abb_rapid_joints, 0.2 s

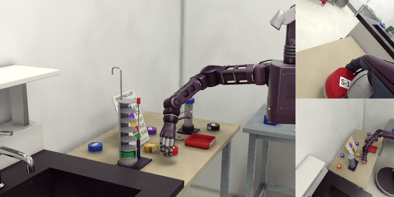R joints 83 34 -106 85 113 -41 -49, 503 -37 62, 0 -1 -100, 8 100 -1, 61, tips 13 3 105, 18 76 105, 3 77 105, -10 72 102, -22 70 93. Torso joints 649. Base. Camera 391 1507 678, 13 -96 -24, -99 -14 0
MoveAbsJ [82.6,33.6,-106.4,85.5,113.3,-40.5,-48.5], vmax, fine, tool0;
g_MoveTo 61.2;
Set_thumb [12.5,2.8,104.7];
Set_index [18.1,76.0,105.4];
Set_middle [3.2,77.1,105.2];
Set_ring [-10.4,72.1,102.1];
Set_little [-22.4,70.2,93.0];
Set_torso [649.4];
Set_base [0.0,0.0,0.0];

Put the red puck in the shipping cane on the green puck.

MoveAbsJ [91.5,31.0,-118.7,92.4,98.3,-25.9,-13.0], vmax, fine, tool0;
g_MoveTo 46.6;
Set_thumb [13.5,20.7,103.9];
Set_index [17.6,63.5,105.4];
Set_middle [3.2,72.9,105.1];
Set_ring [-10.3,69.9,102.1];
Set_little [-23.6,73.3,92.2];
Set_torso [650.2];
Set_base [-0.1,0.1,0.0];
